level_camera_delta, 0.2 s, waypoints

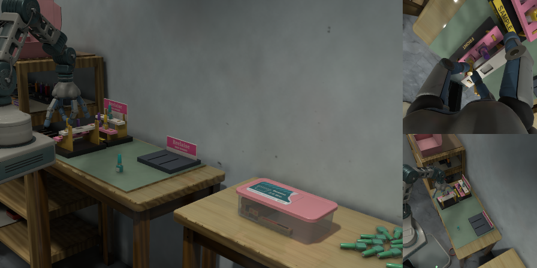R -529 496 1831, 2 100 -1, 78 -2 -63, 8, tips 0 -13 156, 97 0 156, 0 13 157, -98 0 156. Camera 635, 1 28 96, 100 -4 0

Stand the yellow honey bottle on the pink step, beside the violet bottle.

R500506500500500500492t500509495i500500500m500485491r499500499
